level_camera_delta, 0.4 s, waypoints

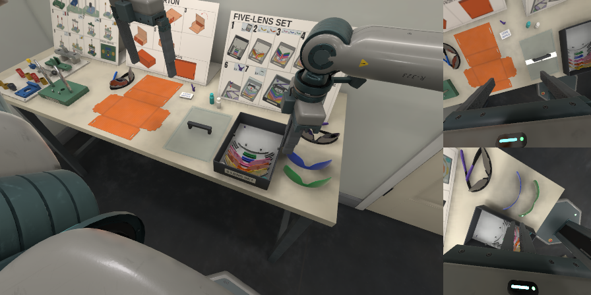R 172 421 350, 0 100 1, -8 0 -100, 13. L -192 306 551, 0 100 0, 85 0 -52, 128. Base. Camera 526, 0 77 64, 100 0 0

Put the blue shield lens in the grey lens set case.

R595515497499496499500 L500500500 B500500500
